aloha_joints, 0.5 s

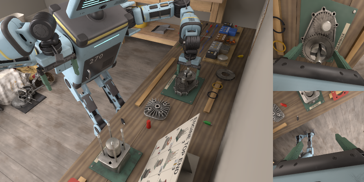R joints 14 111 51 124 -52 106 -129, 319 -343 345, 0 0 -100, 0 -100 0, 110. L joints 132 53 -114 106 -86 76 -27, 498 294 78, 0 1 -100, -98 -22 0, 101. Torso joints 390. Base. Camera 943 -574 800, -53 52 -67, 73 68 -5
[2.307, 0.925, -1.997, 1.847, -1.495, 1.323, -0.467, 0.92, 0.249, 1.930, 0.895, 2.165, -0.904, 1.846, -2.246, 1.00, 0.390, 0.000, 0.000, 0.000]

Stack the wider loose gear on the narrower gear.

[2.303, 0.928, -1.994, 1.844, -1.490, 1.316, -0.473, 1.00, 0.249, 1.931, 0.895, 2.165, -0.903, 1.846, -2.246, 1.00, 0.390, 0.000, 0.000, 0.000]
